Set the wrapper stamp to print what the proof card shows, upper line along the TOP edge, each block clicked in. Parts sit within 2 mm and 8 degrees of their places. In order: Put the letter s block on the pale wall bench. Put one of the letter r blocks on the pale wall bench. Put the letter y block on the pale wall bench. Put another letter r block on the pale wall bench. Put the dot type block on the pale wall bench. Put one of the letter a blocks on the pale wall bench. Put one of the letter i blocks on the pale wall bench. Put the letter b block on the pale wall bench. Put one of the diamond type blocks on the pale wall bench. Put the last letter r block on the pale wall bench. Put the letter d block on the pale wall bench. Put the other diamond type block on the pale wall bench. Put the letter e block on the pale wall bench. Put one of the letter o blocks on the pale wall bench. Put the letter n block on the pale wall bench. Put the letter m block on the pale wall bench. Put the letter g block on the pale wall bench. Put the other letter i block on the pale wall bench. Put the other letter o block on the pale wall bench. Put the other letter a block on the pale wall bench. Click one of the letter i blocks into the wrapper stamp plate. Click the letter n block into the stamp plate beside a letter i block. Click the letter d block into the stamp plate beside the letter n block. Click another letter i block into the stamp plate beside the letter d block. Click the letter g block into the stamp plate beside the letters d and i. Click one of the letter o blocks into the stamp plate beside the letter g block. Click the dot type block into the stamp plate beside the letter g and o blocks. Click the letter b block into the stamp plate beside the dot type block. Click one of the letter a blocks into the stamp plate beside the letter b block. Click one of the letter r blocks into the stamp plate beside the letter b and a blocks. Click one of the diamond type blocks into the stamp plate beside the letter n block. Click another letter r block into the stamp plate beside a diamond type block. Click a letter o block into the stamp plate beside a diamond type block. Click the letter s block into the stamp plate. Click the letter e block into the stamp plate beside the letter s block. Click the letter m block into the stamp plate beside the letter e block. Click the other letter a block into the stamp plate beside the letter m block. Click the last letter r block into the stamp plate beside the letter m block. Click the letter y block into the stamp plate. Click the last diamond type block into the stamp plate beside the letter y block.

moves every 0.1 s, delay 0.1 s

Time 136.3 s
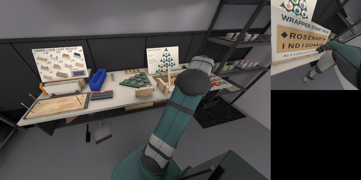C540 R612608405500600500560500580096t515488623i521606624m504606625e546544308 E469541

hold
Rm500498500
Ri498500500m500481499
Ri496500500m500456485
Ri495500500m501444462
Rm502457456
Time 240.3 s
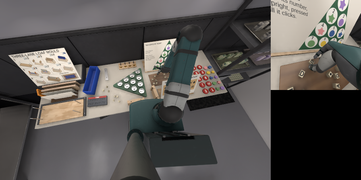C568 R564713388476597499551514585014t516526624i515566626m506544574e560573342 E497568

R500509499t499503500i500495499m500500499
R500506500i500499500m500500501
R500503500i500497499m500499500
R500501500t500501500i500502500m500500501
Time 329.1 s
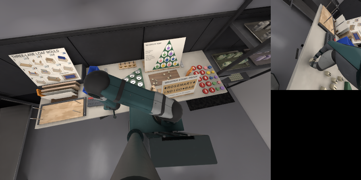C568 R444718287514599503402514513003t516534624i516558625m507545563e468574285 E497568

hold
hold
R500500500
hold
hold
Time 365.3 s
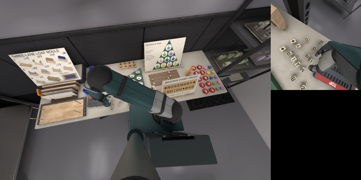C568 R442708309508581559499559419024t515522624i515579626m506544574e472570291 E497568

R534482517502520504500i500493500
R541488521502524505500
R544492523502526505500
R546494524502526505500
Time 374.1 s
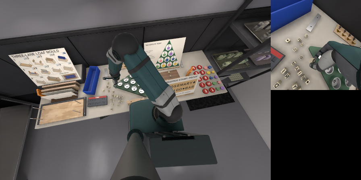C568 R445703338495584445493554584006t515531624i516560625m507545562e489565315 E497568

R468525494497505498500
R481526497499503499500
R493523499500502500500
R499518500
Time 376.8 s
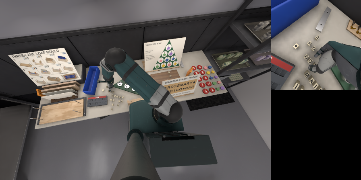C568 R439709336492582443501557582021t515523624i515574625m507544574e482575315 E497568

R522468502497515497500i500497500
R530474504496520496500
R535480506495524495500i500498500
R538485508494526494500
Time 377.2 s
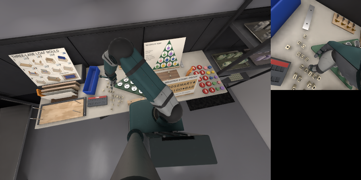C568 R452698339479580443530561574020t515523624i515572625m507544574e490564315 E497568

R540489508494526493500
R541492509495526493500
R541494509495526493500
R541496509495526493500
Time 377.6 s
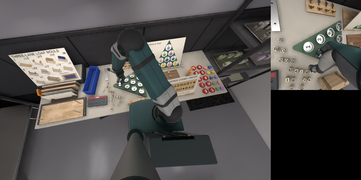C568 R467695343466578448558561554020t515523624i515571625m507544574e500559319 E497568

R541497509495526493500
R541498509495526493500
R541499510495526493500
R540500510495526493500
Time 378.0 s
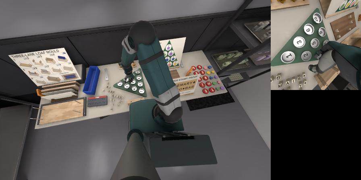C568 R488694349454579460581556518020t515523624i515571625m507544574e509557325 E497568

R540501509495526493500
R540502509495526493500
R540502509495526493500
R540502509495525493500
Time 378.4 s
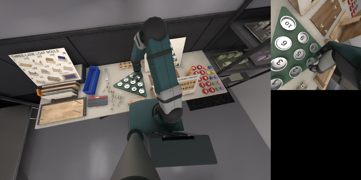C568 R504694353450582471586548485020t515523624i515571625m507544574e520558331 E497568

R541502509495525493500
R541502509495526493500
R541503509495526492500
R542503509494526493500
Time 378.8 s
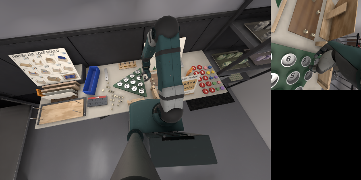C568 R524695358450585485578537449020t515523624i515571625m507544574e533561336 E497568

R543503509494525493500
R543504508495525493500
R544504507494526492500
R545504507494526492500
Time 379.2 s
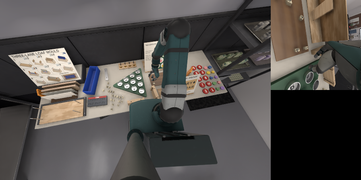C568 R547697363457590497551522417020t515523624i515571625m507544574e547566340 E497568

R546505507494525492500
R547505506493525493500
R547505505493524493500
R545506504494523493500
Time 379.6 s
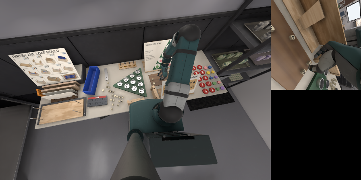C568 R569700366467594502518509402020t515523624i515571625m507544574e562573342 E497568

R540507502495521493500
R533507501495517494500
R526508501496513495500
R520508501498510496500
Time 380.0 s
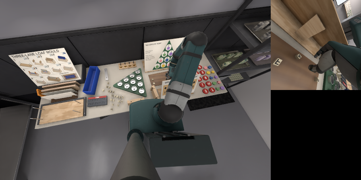C568 R582702366474597503496502400020t515523624i515571625m507544574e573581342 E497568

R514508500498507497500
R510509499499505498500
R506509499499504498500
R503508500
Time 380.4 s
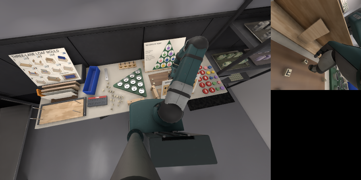C568 R588707366478597503487500401020t515523624i515571625m507544574e576585342 E497568

R501506500
hold
hold
hold
hold
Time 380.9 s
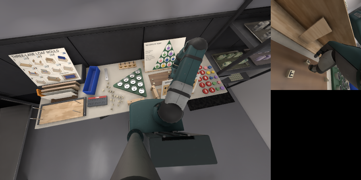C568 R588708366478597503487500401020t515523624i515571625m507544574e577587342 E497568

hold
R499507500t500504500i500494500
R499514501
R499515501
R500512500t500499500
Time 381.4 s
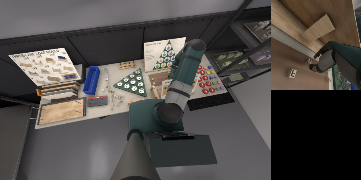C568 R587712366478598503487500401014t515526624i515566626m507544574e577591343 E497568

R500509499t500504500i501495499m500500499
R500506500t500502500i500499500m500500501
R500504500i500497499m499500500
Ri500502500m499500501
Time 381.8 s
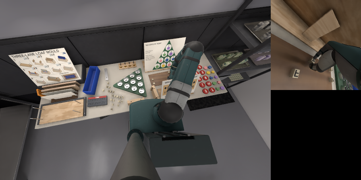C568 R587716366478598503487500401010t515528624i515563625m506544574e577593344 E497568

Ri500502500
hold
hold
Rt500504500i500497500
hold
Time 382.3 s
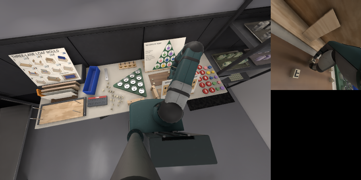C568 R587715366478598503487500401009t515530624i516564625m506544574e577593344 E497568

Ri500496500
Rt500504500i500496500
Ri500496500
Rt499503500i500496500
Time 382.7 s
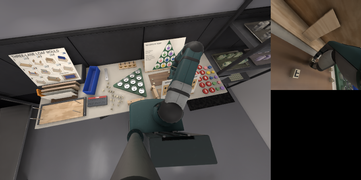C568 R587715366478598503487500401004t516533624i516560625m506544574e577593344 E497568

Rt500501500i500499500
Rt500504498i501495498m500500498
Rt501508497i501492497m500500497
Rt501510497i501491497
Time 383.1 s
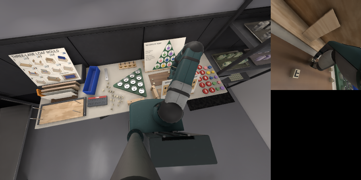C568 R587715366478598503487500401002t515534624i516558625m506544572e577593344 E497568

R500494500m500500497
R500483500m500500497
R495475499502497501500
R485472499504492503500m500500497
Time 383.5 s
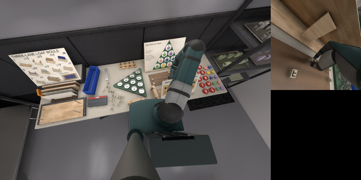C568 R586709366478597504488501401002t515534624i516559625m506544570e576587343 E497568

R474475498506486505500
R466482497508481506500m500500497
R462488496509478507500
R462492495509476508500m500500497
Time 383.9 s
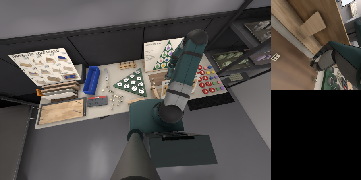C568 R572701365468594507515513402002t515534624i516559625m506545567e566573341 E497568

R462494493510475508500
R463496492510476507500m500500497
R464496492509476507500
R464497492508475507500
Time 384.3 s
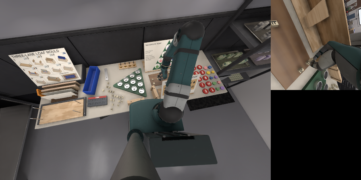C568 R553698361454589505551531420002t515535624i516559625m506545563e555564338 E497568

R465498491508475507500
R466498490508475506500
R467498490508475506500
R468499490508474506500
